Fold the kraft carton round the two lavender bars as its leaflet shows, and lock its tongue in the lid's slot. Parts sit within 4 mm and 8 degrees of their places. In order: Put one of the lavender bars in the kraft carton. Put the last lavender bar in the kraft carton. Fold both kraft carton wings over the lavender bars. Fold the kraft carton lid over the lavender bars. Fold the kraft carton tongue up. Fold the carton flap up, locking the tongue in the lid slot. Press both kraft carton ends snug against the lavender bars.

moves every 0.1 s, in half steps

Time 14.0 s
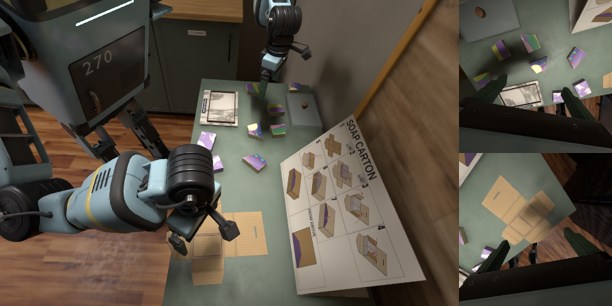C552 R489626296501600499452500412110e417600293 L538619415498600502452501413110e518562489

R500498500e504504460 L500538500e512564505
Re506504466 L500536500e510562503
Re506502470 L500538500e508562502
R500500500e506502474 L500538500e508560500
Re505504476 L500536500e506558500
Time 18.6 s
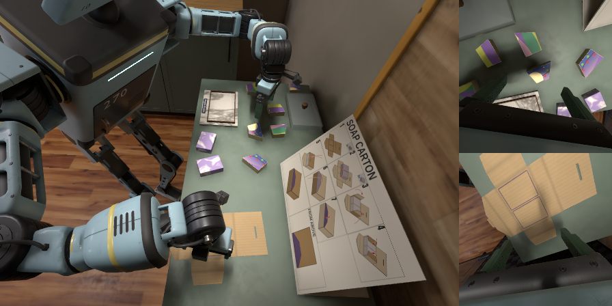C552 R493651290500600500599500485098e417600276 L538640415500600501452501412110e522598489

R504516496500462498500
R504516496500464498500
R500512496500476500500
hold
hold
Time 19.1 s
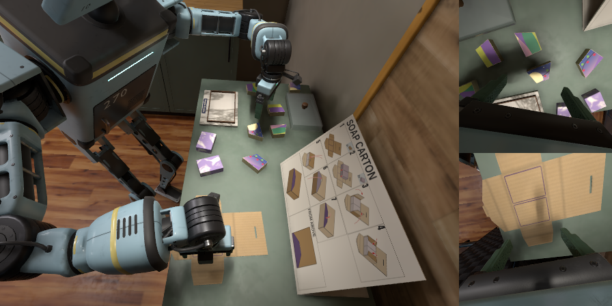C552 R493654289500600500600500507098e417601276 L538640415500600501452501412110e522598489

R502532494500500500500e502506502
R503564486
R501574484
R501566488
R500546494500500500500
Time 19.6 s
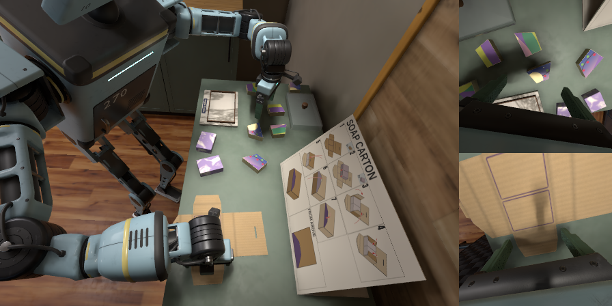C552 R494670286500600500600500507098e417607278 L538640415500600501452501412110e522598489

R500524500
R495510510500504500500
R491504519500510500500
R484502527500518500500
R480502531500524502500
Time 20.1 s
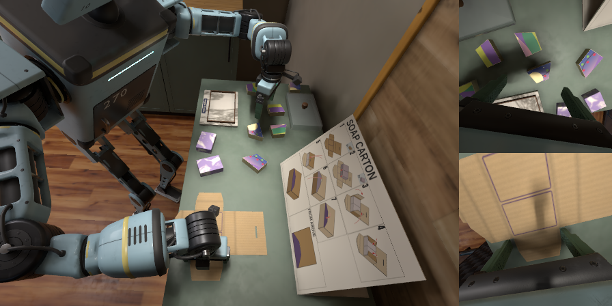C552 R491671291501600500600499497098e416608278 L538640415500600501452501412110e522598489

R478502535502528502500
R478502537500530502500
R480502539500534502500e492502498
R481502543500534500500e496502498
R485502545502534500500
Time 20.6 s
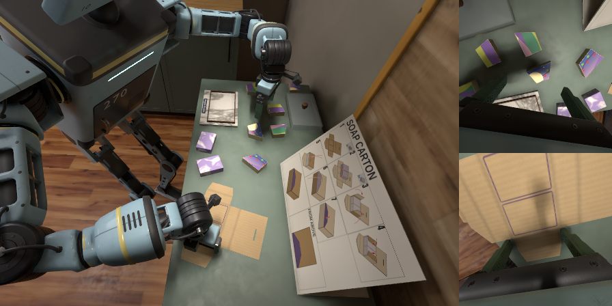C552 R486671301501600499594499466098e413610277 L538641415500600501452501412110e522598489

R489502545502534502500
R493502544500532502500
R496502540500530500500
R498502538502526500500
R498502532502522500500
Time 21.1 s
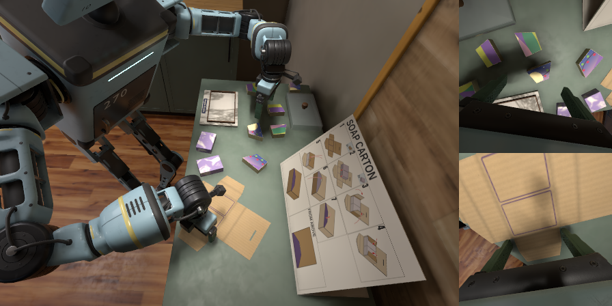C552 R484671312500600500580500440098e415612278 L538640415500600501452501412110e522598489

R501502524500516500500
R501502516500510502500
R500502508
hold
R500502502502500500500
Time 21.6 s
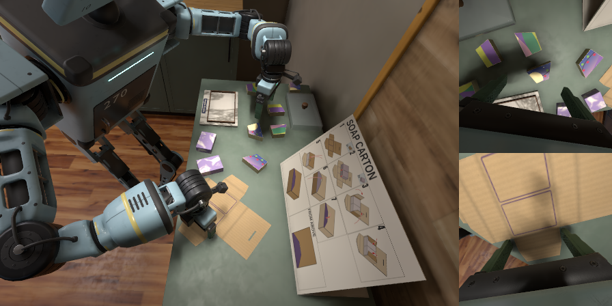C552 R484671315500600500576500435098e416613279 L538640415500600501452501412110e522598489

hold
hold
R500494496500494500500
R500482492500492500512
R504448504500502502500
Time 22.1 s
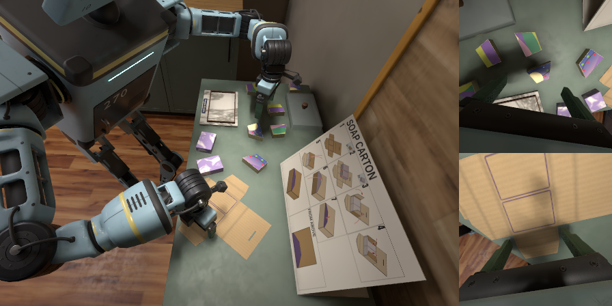C552 R484668314500600500577500436106e416613279 L538640415500600501452501412110e522598489

R505418522500514502500e520466499
R506408540500520500500e528460502
R507418554500524500500e537472510
R508444573500526500500e549488523
R509466591500526500500e556498533
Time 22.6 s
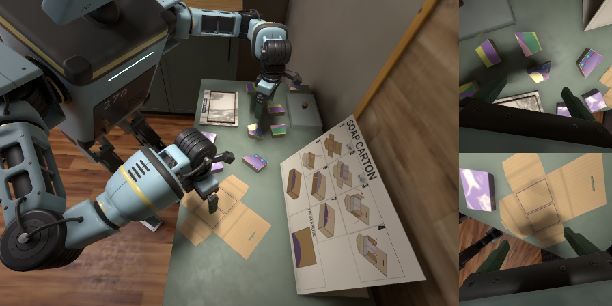C552 R486649327500600500564500423110e425605281 L538640415500600501452501412110e522598489

R508486597500524500500e560502540
R510498599500524500500e562486542
R510504603500524500500e563488548
R510508601500526500500e561504556
R508524597502524500500e553520559
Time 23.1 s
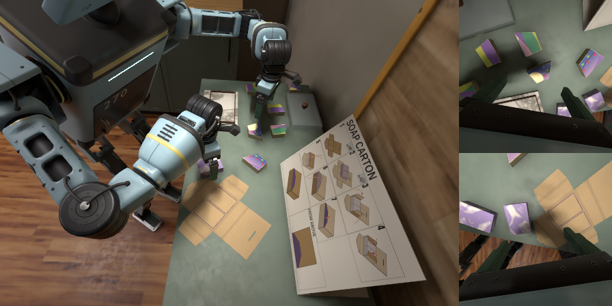C552 R489649358500600499541499409110e442605295 L538641415500600501452501412110e522598489

R507532585502520500500
R505522550500512500500
R501508518
hold
R500500498
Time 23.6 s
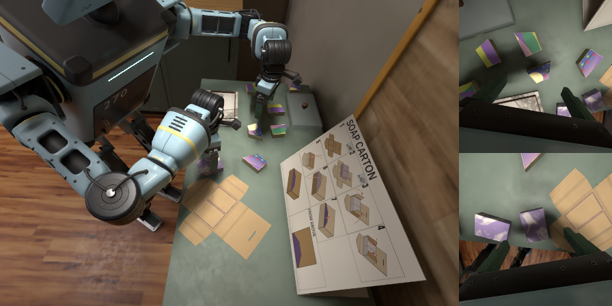C552 R489653367500600500534500406110e448608303 L538640415500600501452501412110e522598489

R502506498502500500467
R502534500502502500500
R502560500
R502558500500502500500
R502546500
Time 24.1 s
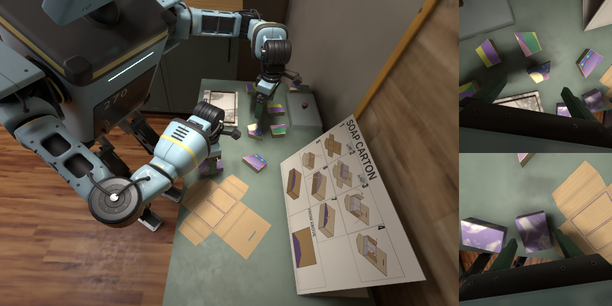C552 R490664367500600500533500406077e446613303 L538640415500600501452501412110e522598489

R500540502
R500534500
R500520500
R500506500
hold
R500500500500500500468
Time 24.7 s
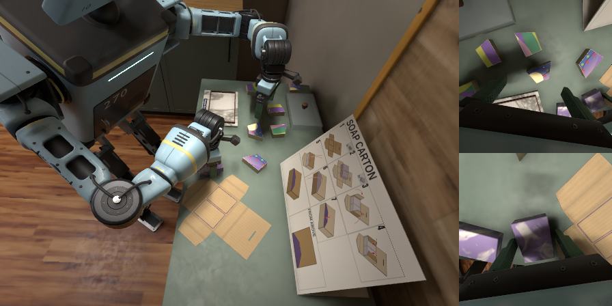C552 R490670367500600500533500406077e445617304 L538640415500600501452501412110e522598489

hold
hold
hold
hold
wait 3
R500454496
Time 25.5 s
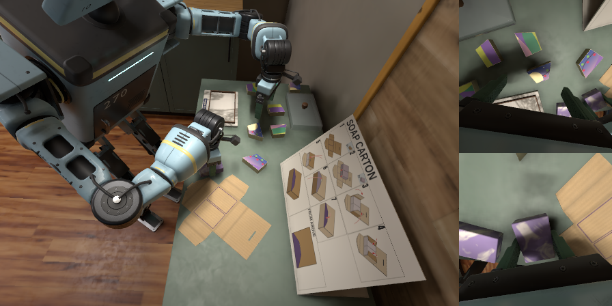C552 R490670367500600500533500406059e445617304 L538640415500600501452501412110e522598489

R501412490500502500500e509452484
R501410478500516500500
R502436468500530500500
R503456456500536500500
R503468446500538500500
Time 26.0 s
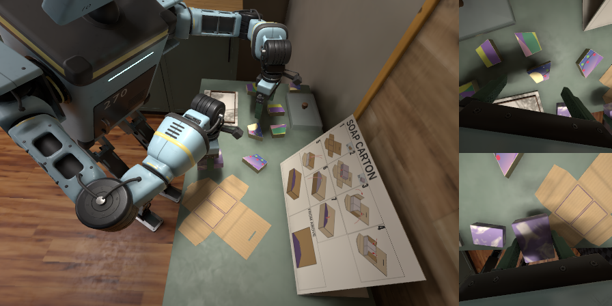C552 R490651360500600500514500401059e444608298 L538640415500600501452501412110e522598489

R503478442500538500500
R503488442500538500500
R504496440500538500500
R504500438498536500500
R504502438498536500500
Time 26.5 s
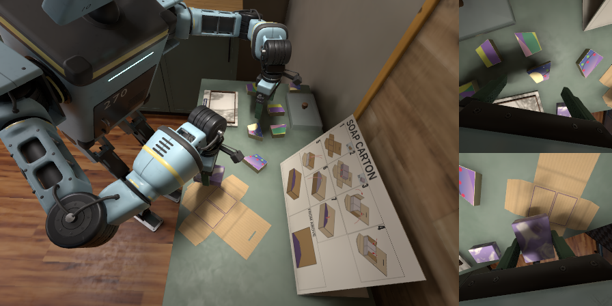C552 R491648343500600500478500402059e436607290 L538640415500600501452501412110e522598489

R504504440500536500500
R502512440500538500500e469498476
R502522440500538500500
R503530442500536500500
R503534450500534500500
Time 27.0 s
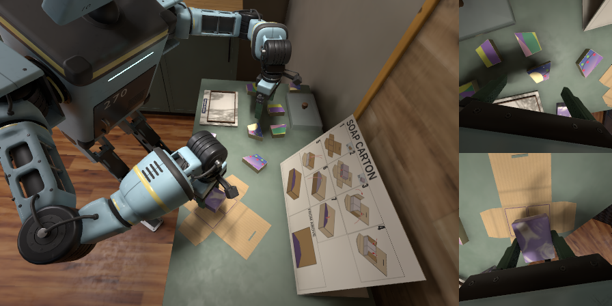C552 R492653327500600501445501416059e428608284 L538640415500600501452501412110e522598489

R502522470498520500500
hold
hold
R500498502500500500500
R500504500
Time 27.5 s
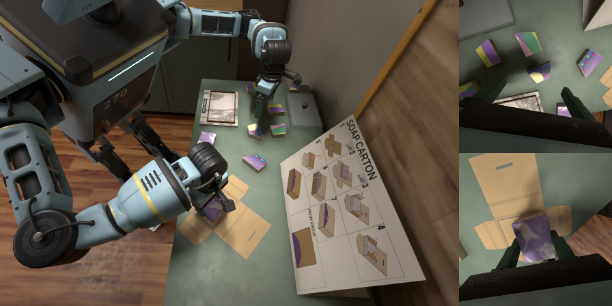C552 R492655323500600500438500422059e426609283 L538640415500600501452501412110e522598489

R500528502500502500500
R500552506
R500552506
R500542502
R498530500
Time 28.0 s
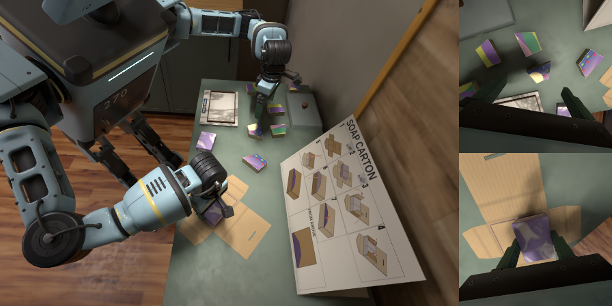C552 R492667324500600500437500422059e426614285 L538640415500600501452501412110e522598489

R500522500500500500515
R500512500
hold
hold
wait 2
R500462500e502478492
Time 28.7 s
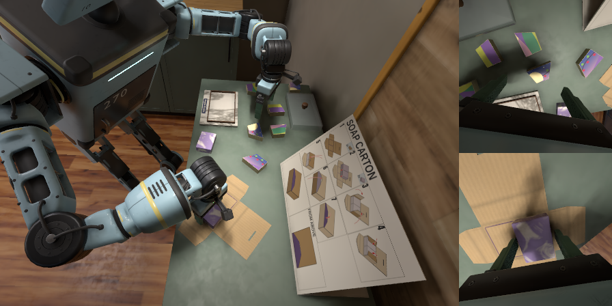C552 R492669324500600500437500422074e425616285 L538640415500600501452501412110e522598489

R496428496e503462486
R475438475500502500500
R451468449498504502460
R440482438498504504460
R438482438496504504460
